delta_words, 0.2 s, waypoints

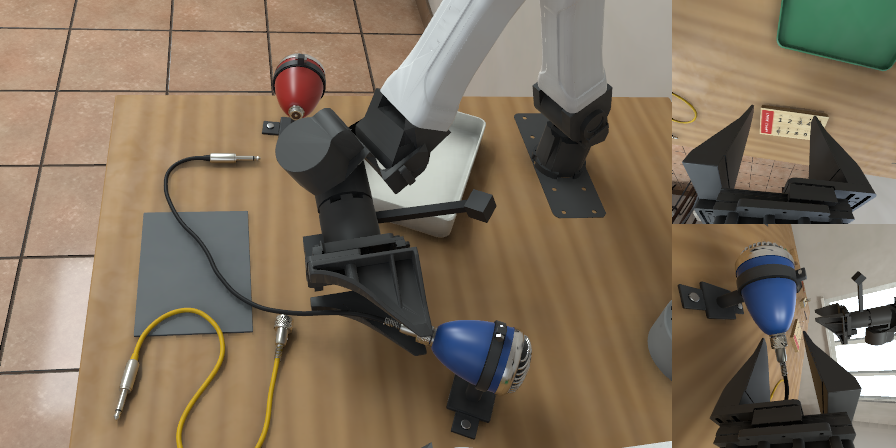R 132 581 397, 20 22 -96, -8 -97 -24, 48. L 84 551 110, 1 100 3, 12 2 -99, 75. Camera 663, 7 74 67, 100 -9 0

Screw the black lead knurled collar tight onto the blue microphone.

R down 7 away 1 tipaway 15 tipright 7 close 32 L right 0
